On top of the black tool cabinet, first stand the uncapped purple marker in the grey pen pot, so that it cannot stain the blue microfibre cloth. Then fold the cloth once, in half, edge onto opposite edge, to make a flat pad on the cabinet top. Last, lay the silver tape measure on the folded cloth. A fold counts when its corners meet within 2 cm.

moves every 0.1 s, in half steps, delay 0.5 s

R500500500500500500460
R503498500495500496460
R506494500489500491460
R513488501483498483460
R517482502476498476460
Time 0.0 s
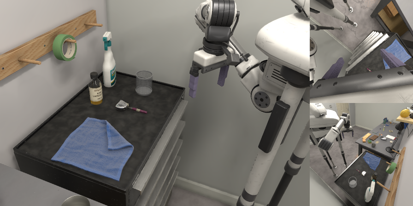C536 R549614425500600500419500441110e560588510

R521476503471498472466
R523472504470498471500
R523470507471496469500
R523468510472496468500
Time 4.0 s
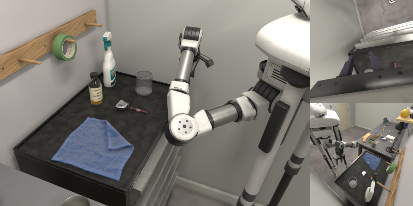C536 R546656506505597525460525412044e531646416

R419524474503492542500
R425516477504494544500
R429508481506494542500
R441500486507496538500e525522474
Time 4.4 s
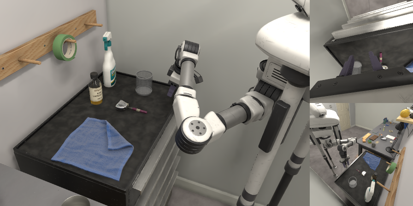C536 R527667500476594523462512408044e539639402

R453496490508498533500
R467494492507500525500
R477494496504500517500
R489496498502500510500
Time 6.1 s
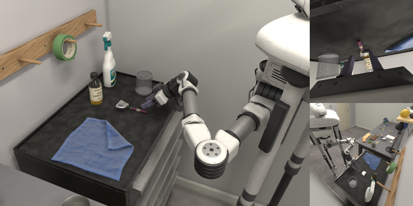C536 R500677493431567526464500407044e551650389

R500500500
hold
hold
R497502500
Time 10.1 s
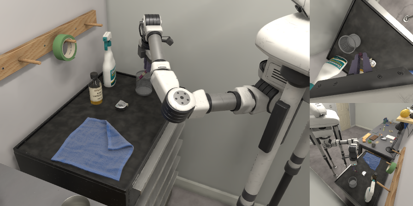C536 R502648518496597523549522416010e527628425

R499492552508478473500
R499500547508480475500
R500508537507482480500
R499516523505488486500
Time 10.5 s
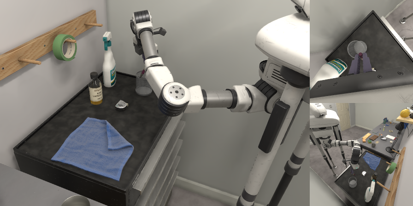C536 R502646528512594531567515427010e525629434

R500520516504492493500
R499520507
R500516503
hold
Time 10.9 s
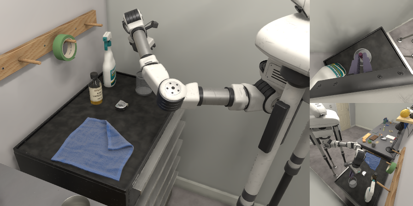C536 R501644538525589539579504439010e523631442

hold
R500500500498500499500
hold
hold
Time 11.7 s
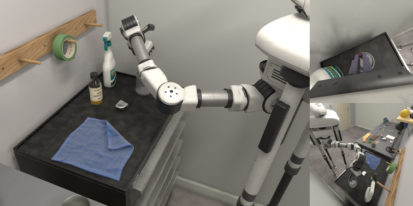C536 R501649542529586543583500444010e523635443

R498568499
R500568500
R500558500
R500544500
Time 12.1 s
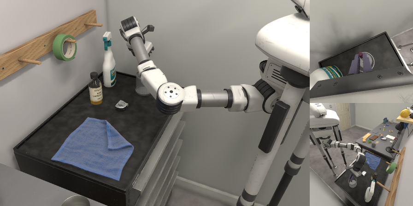C536 R501651542529586542583500444010e523636443

R500528500
R500516500
hold
R500508500500500500512
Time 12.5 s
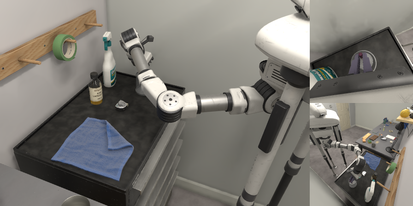C536 R501662542529586542583500444010e524643441

hold
hold
hold
hold
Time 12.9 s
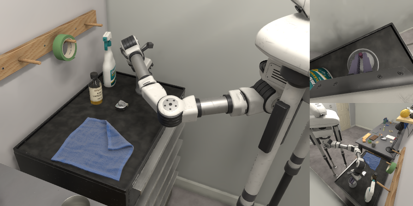C536 R501670542529586543583500444010e524646440

hold
hold
hold
hold
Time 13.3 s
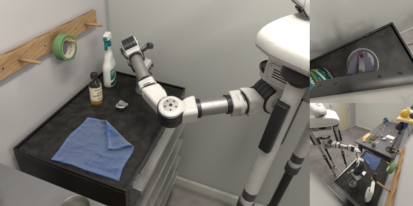C536 R501671542529586543583500444022e524647440

hold
R500492500
R500482500
R500466497497496500500
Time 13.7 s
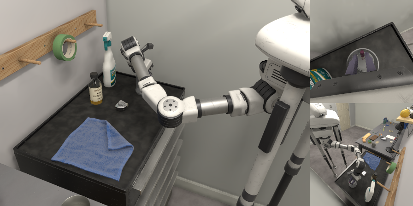C536 R501671542529586543583500444022e524647440

R498458493497494500520
R493456481496488499500
R488464463493482499500
R479480439489476498500
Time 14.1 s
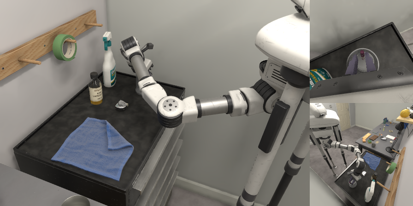C536 R501670542529586543583500444022e524647440

R473496421486470498500
R470508407486466498500
R469514401484464500500
R469516399484464500500
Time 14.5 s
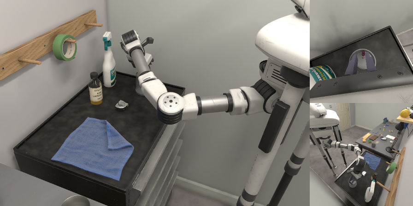C536 R501663540527586542585499448030e524642439

R469516399483464498500
R469518399484466497500
R469518399484464497500
R469516399483464498500
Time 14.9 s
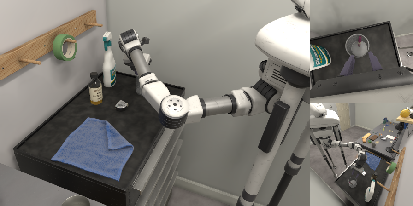C536 R496661525520590540594494466042e526639428

R469516399483464498500e529494448
R469516399483464498500e528496456
R469518399483464498500
R469516399484464500500
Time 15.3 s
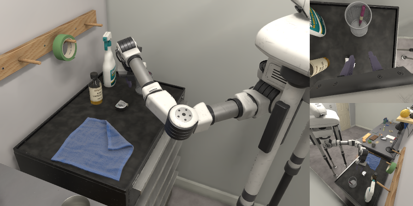C536 R490664505512593534599491492042e531638414

R472520396483464498500
R470514397483464498500
R470514397483464498500
R472516398484464500500
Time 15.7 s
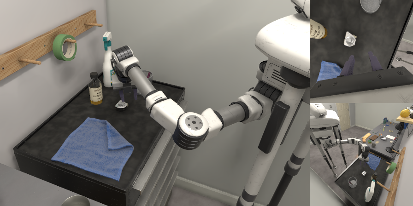C536 R484668484505597525598490518042e537637404

R471516400484466500500
R476514410486468498500
R478512422489472498500
R485508444490480499500
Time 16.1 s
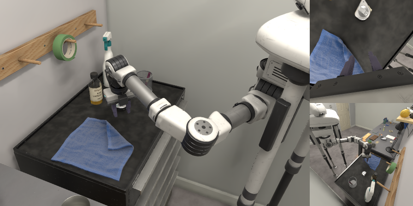C536 R478671463501599515590492543042e543635396

R489506464493488499500
R496502483
hold
R500500500
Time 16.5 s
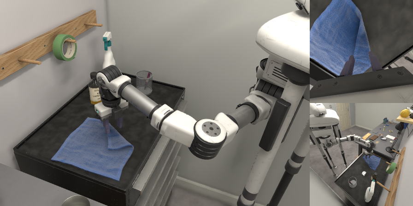C536 R472674443500600505577497564042e546632391

hold
hold
hold
R500510500
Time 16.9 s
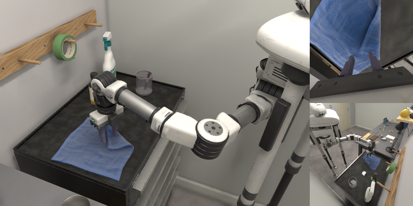C536 R470675434501600500570500572042e547631391

R500522497500502500500
R501540493500504500500
R501548490500504500500e504530495
R499548492e508532494
R500538494500502500500
R500522497
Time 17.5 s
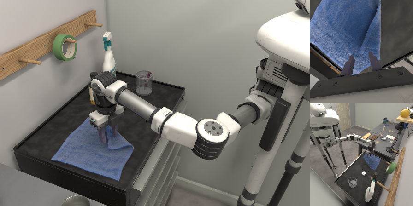C536 R470676434500600500570500572042e547632391

R503514500500500500491
R503506503
R505502504500500500483
R506500505
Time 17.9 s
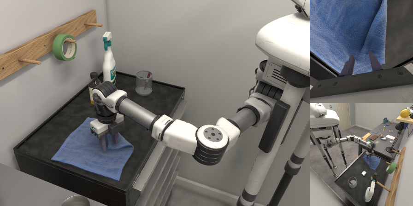C536 R470684433500600500571500570042e548637390

R506500505500500500479
R505500507
R505500507500500500491
R508500507
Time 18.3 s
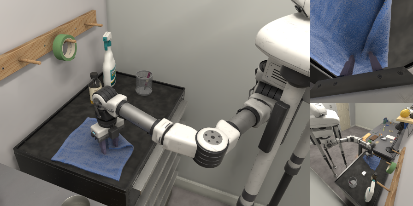C536 R470688433500600500572500570042e549639389

R508502507500500500495
R508502507
R506500505
R505500504
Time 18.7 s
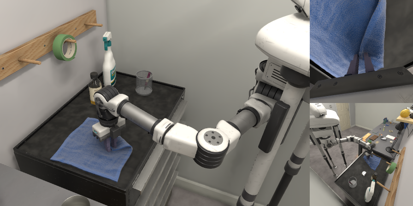C536 R471688434500600500572500570017e549639389

hold
hold
hold
R502490501
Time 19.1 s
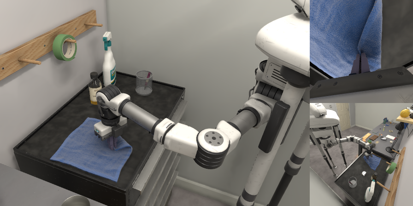C536 R473688435500600500572500570002e549639389

R503478503
R509458508
R516444512
R530432521
R542432528e509444492
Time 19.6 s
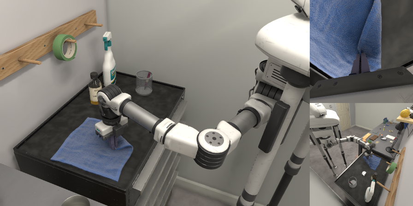C536 R473688436500600500572500570002e550639389

R554446539e516446488
R561468546
R564498548
R558520546
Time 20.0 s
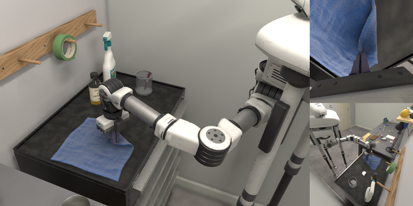C536 R475681437500600500572500570002e550635388

R549538538
R537542530
R525536520
R514524512
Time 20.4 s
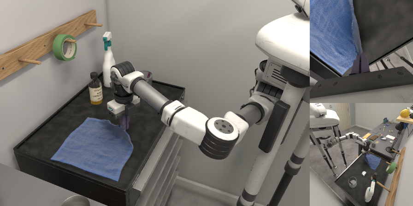C536 R484670443500600500572500570002e552626386

R506512505
hold
hold
R500500500
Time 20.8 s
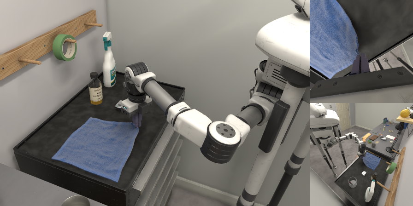C536 R495676452500600500572500570002e554629385

hold
R501496498
R505488494501496498500
R508472485504490498500
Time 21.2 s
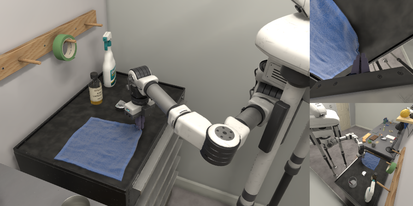C536 R497679454500600500572500570002e554631385

R508458475505482497500
R503446463507478495500
R497444452508474494500
R486448443508472494500e534458479
R480454435508472494500e530458484
R476464434508472494500e526474486
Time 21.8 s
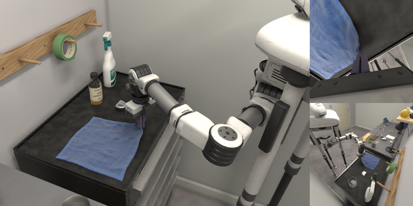C536 R498676452501600502569498573002e555630383

R476474436510474495500e519500487
R479484445507480495500e511516491
R487490460504486498500e501524496
R492494479501492498500e498520499
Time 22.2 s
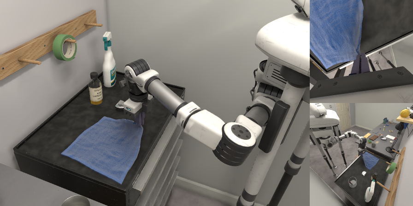C536 R497665442504600508554492583002e561625380

R497498492
R498500499
hold
hold
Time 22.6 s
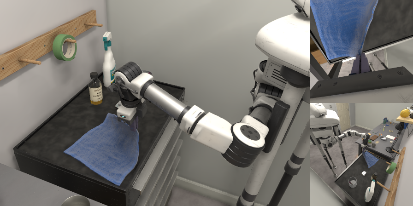C536 R493660430505599514540485590002e565623377

hold
Re496508502
Re493524502
R500500500e488542505
R500500497500498500500e492542503
R498500490503496500500
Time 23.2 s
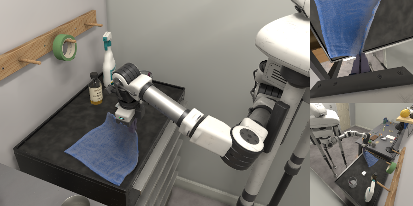C536 R492659428505599515538485591002e565625377

R496500480504494498500
R490500462508488497500
R487504448511484496500e511528494
R486512437514482496500e507558498
